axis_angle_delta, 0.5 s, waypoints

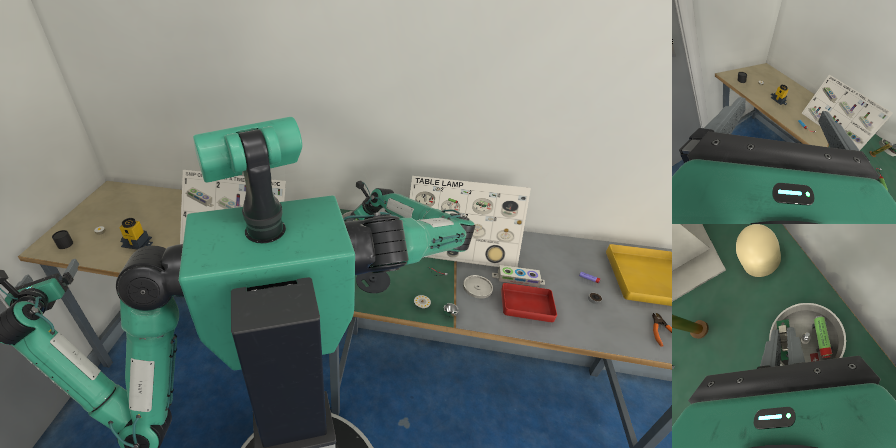R 713 -327 883, 48 47 -74, 70 -72 0, 11. L 293 561 1175, 98 5 -21, 9 -98 19, 110. Base. Camera -617 -19 1945, 77 -14 -62, -19 -98 -2

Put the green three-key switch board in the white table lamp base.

right position: 0.0 0.0 -2.4; rotation: -0.47 -0.07 -0.88 0.1; gripper: 0.0
left position: -0.1 0.0 0.0; rotation: -0.38 -0.93 0.05 0.1
base: 0.0 0.0 0.0
